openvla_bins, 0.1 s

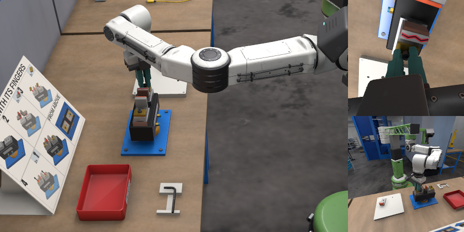R -94 -104 1683, 8 78 62, -92 29 -25, 12. Base. Camera 1117, -8 -78 -62

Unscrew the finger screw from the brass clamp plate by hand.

128 128 128 128 128 128 73 128 128 128
